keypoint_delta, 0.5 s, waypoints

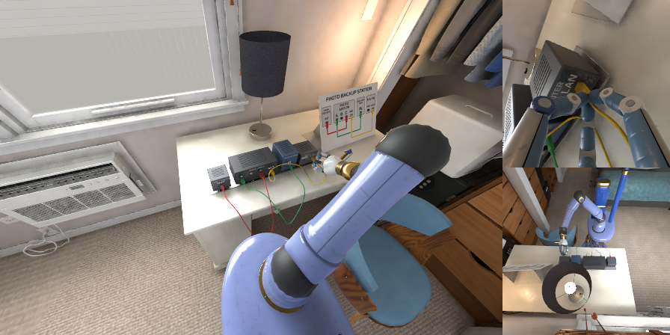R 324 599 572, -29 55 78, 20 84 -51, 4, tips 0 -6 144, 9 7 146, -9 8 146. Base. Camera 654, 0 75 66, 100 0 0

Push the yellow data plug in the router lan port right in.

R499501499501502499499495504t500498501i496496498m505494497 B500500501
